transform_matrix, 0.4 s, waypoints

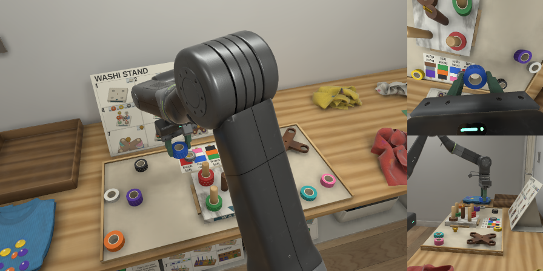R 614 121 142, 0 0 -100, -29 96 0, 50. Base. Camera 19 176 741, 72 -16 -68, -25 -97 -3
matrix: -0.957 -0.291 0.002 0.614 -0.291 0.957 0.005 0.121 -0.003 0.004 -1.000 0.142; gripper: 0.050
base: 0.000 0.000 0.000

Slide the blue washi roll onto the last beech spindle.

matrix: -0.964 -0.265 -0.004 0.556 -0.265 0.964 -0.001 -0.029 0.004 0.000 -1.000 0.159; gripper: 0.044
